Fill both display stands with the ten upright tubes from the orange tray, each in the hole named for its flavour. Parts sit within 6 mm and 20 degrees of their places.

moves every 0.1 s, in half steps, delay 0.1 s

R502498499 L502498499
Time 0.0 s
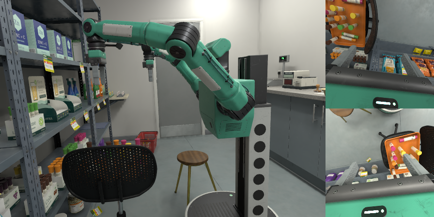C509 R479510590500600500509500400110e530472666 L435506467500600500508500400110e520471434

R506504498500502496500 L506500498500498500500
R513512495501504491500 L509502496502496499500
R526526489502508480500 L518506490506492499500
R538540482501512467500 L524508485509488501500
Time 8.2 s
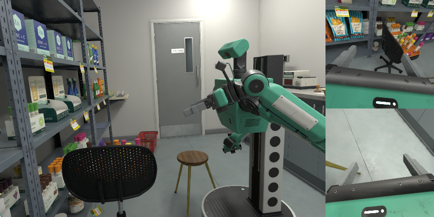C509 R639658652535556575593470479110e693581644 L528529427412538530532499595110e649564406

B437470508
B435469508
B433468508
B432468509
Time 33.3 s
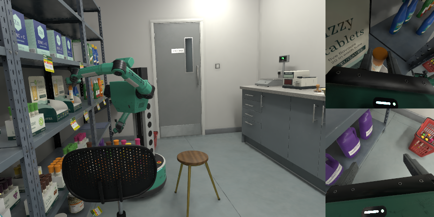C509 R360658827465556575576470557110e401581862 L298516699441547565574500567033e420483641

hold
hold
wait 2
L502500499
L502504499
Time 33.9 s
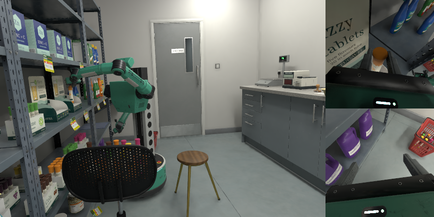C509 R360658826465556575576470557110e401581862 L297517699441547565574500568033e419483641

L502508499
L502508499
L502508499
L503508501
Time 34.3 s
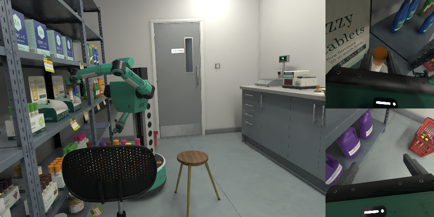C509 R360658826465556575576470557110e401581862 L297519699441547565574500568033e419484640

L503508501
L503508501
L503508501
L503508501
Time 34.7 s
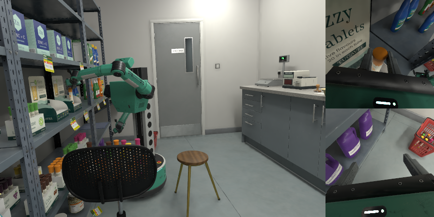C509 R360658826465556575576470557110e401581862 L297521699441547565574500567033e419485640

L504508500
L504508500
L503508501
L503508501
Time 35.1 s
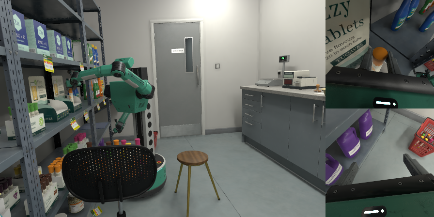C509 R360658826465556575576470557110e401581862 L297523699441547565574500568033e419486639

L503508501
L503508501
L503506501
hold
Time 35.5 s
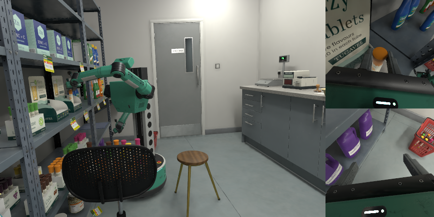C509 R360658826465556575576470557110e401581862 L297525699441547565574500568033e418487639

hold
L503500501500500500513
hold
hold
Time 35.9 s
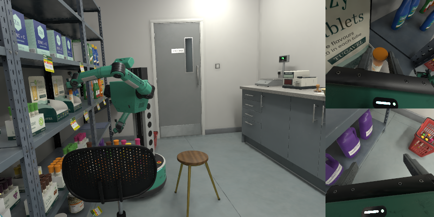C509 R360658826465556575576470557110e401581862 L297526699441547565574500568046e418487638

hold
L503496501
L508492494
L516488487
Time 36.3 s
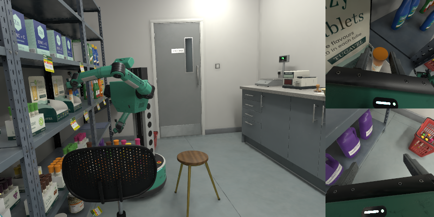C509 R360658826465556575576470557110e401581862 L298525698441547565574500568046e419487638

L528482479501500502500
L540478476504500505500
L555476481511500511500e559516460
L569478488514500513500e571526452
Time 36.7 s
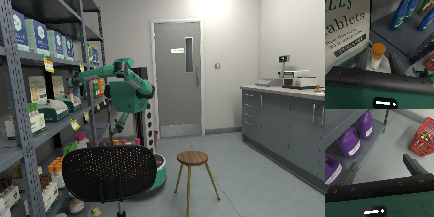C509 R360658826465556575576470557110e401581862 L305521695439543566574500568046e427488633

L584482497514500512500e581524455
L593488504508500508500e583512465
L589494505e579502475
L580498503e571498483
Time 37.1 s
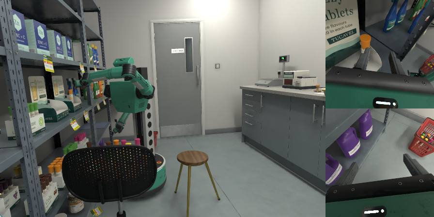C509 R360658826465556575576470557110e401581862 L323519694436535569573500568046e444491625

L569504494500498500500e567498489
L565508485500492500500e573496493
L571514468500486500500e588498493
L578518449500480500500e606504494
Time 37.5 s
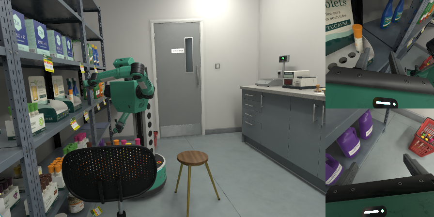C509 R360658826465556575576470557110e401581862 L337521691432534565569501572046e460490623

L579524431503478501500e614512497
L574530423503476501500e612516502
L564532416500474500500e605518507
L558534412498472501500e599518512
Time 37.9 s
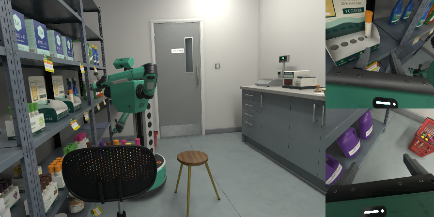C509 R360658826465556575576470557110e401581862 L353527675421533552555500583046e484494623

L552536408500468500500
L547536406501466502500
L542538406501464502500
L540540405500464500500
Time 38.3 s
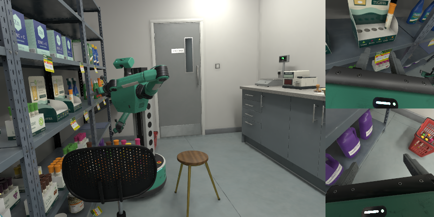C509 R360658826465556575576470557110e401581862 L363535655411531532534500594046e502498627

L536538406498462501500
L532538408499462503500
L529538409499462503500
L526540408500462500500
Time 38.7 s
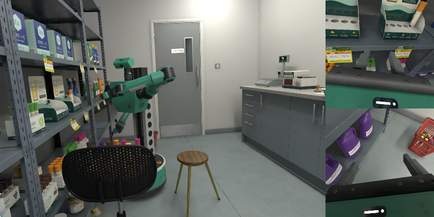C509 R360658826465556575576470557110e401581862 L370543636405530507508500600046e511500631

L526540408498462501500
L524542409499462503500
L524544407499462503500e501518493
L522548404499462503500e501534487
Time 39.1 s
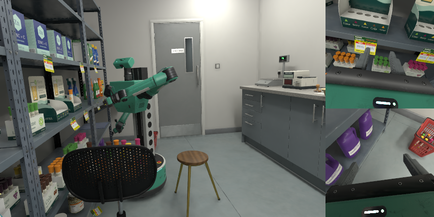C509 R360658826465556575576470557110e401581862 L375552616406528481481500598046e512502631

L521550402498462501500e503554481
L520552404500464500500e502568480
L518554405501468502500e502576480
L517556408499470503500e491570480
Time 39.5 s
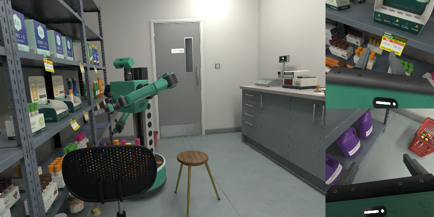C509 R360658826465556575576470557110e401581862 L380564596413528458457500590046e513515627

L515558409498472501500e485556480
L514560411498474501500e479546481
L510564415499476503500e467542479
L507566425499478503500
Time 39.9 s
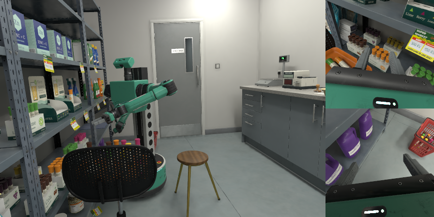C509 R360658826465556575576470557110e401581862 L383577576423527442440500580046e509525623

L503558440498482501500
L503546457498486501500
L500532474
L500524485
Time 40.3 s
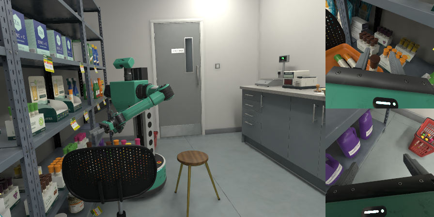C509 R360658826465556575576470557110e401581862 L384588566429526435433500574046e503532620

L499512494
hold
hold
hold
hold
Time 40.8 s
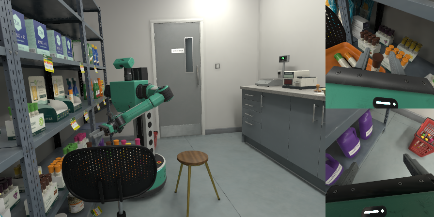C509 R360658826465556575576470557110e401581862 L383590565429526435433500574046e503533620

hold
L497496503
L497494503
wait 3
L497508499
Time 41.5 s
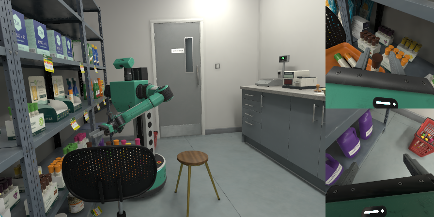C509 R360658826465556575576470557110e401581862 L383589565429525435433500574046e502533619

L493518494
L486532488
L482542484
L482540484
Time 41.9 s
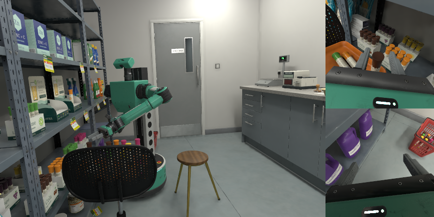C509 R360658826465556575576470557110e401581862 L381596562429526435433500574046e499537618

L484532487499500498500
L491520493
L492510497
hold
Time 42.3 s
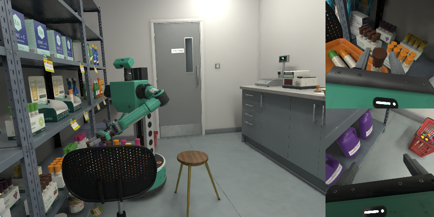C509 R360658826465556575576470557110e401581862 L378601560429526435433501574046e495541617

L498498501
hold
L501498502500500500482
hold
hold
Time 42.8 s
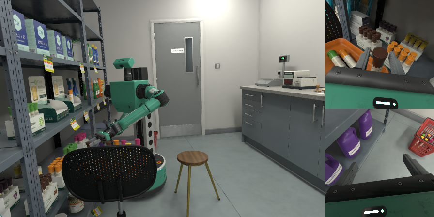C509 R360658826465556575576470557110e401581862 L378602560429526435433501574034e495541617

hold
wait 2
L499488503
L499474503e502476499
L499452503
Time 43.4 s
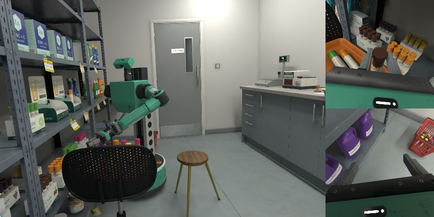C509 R360658826465556575576470557110e401581862 L378600560429526435433501574033e495539617

L499438503500500500500
L501428502500504500500
L501426502500508500500
L499410503500512500500
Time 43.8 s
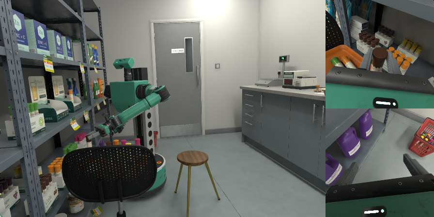C509 R360658826465556575576470557110e401581862 L378586560427526437435500576033e498531618

L497396503500516500500
L499388507500520500500
L497388514500520500500
L494394533500520500500
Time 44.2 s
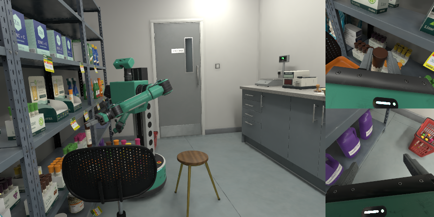C509 R360658826465556575576470557110e401581862 L378565561420527447445500584033e503518621

L490402554498522501500
L488412575498526501500
L487422586500526500500
L484432596500528500500
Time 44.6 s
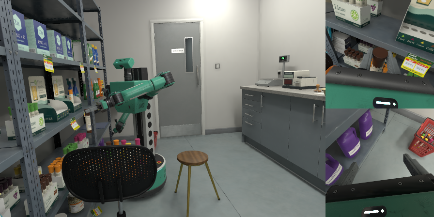C509 R360658826465556575576470557110e401581862 L376547575411526462460500592033e507506627

L480442602500530500500
L480448602500532500500
L479452604500534500500
L477456610500534500500
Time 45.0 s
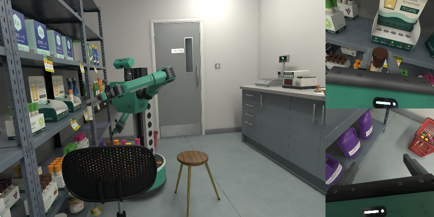C509 R360658826465556575576470557110e401581862 L372536596405526482482500598033e510499631

L475460611500534500500
L475462611500534500500
L473466609500536500500
L471466610500534500500
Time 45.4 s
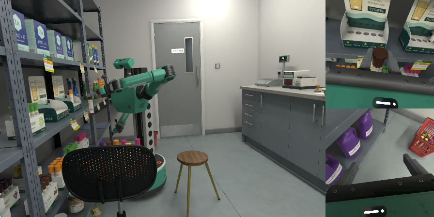C509 R360658826465556575576470557110e401581862 L367528618404526506506500600033e509497631

L471470610500534500500
L469472611500532500500
L467474612501532502500
L465476611501532502500e451486482
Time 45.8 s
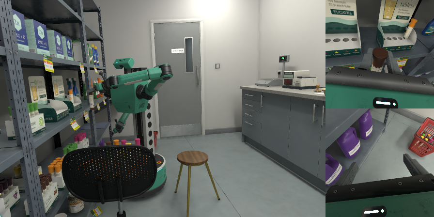C509 R360658826465556575576470557110e401581862 L360523641408526528529500596033e502495629

L464478609500530500500e445482482
L459478609500526500500e436484484
L457482608500524500500e431488486
L454484607500524500500e421486488
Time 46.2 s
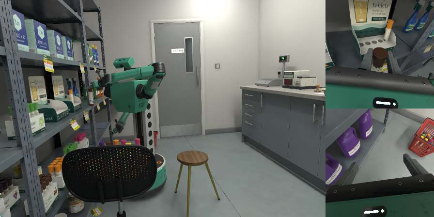C509 R360658826465556575576470557110e401581862 L352519663415526546547500588033e489491626

L451484604500524500500e415484490
L445486602501522502500e407488492
L444490593501518502500
L447494579500514500500
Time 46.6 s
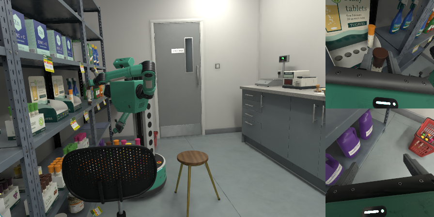C509 R360658826465556575576470557110e401581862 L341516683423526559561500580033e470488625

L453494563500512500500
L466496543500510500500
L481498526
L493498509501502502500
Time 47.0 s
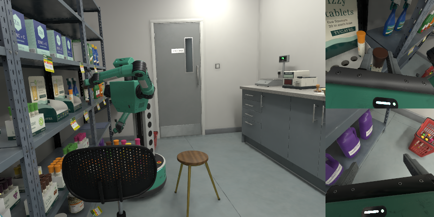C509 R360658826465556575576470557110e401581862 L333516693428527564566499575033e458487625

L500498504
hold
hold
hold
hold
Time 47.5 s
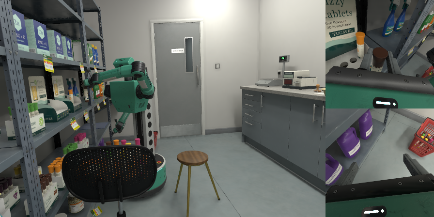C509 R360658826465556575576470557110e401581862 L332516693428526564566500575033e457488625

L503498501
L504500500
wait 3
L492498501
L480498500
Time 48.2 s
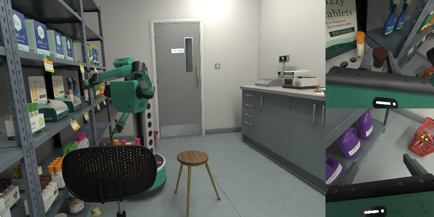C509 R360658826465556575576470557110e401581862 L333516693428526564566500575033e457488625

L460498498
L441496495
L425498493
L416498492498500501500
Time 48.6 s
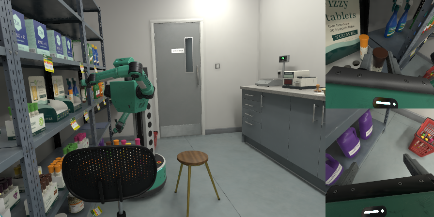C509 R360658826465556575576470557110e401581862 L323516692428526564566500575033e446489626

L418498491
L425496493e432502520
L437498494
L446498495
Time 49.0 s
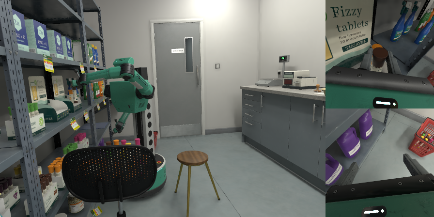C509 R360658826465556575576470557110e401581862 L306516690428526564567500574033e432490630

L462500497
L478502499
L492502501
hold
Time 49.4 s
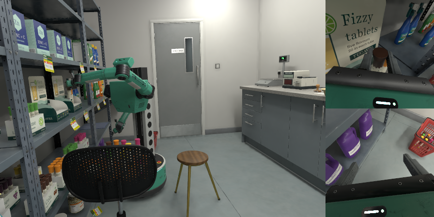C509 R360658826465556575576470557110e401581862 L298517689428526564567500575033e427492631

hold
hold
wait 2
L504502498
L504506498
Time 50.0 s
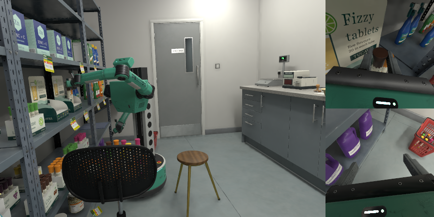C509 R360658826465556575576470557110e401581862 L298517689428526564566500575033e427492631

L502508499
L503508501
L503508501
L503508501
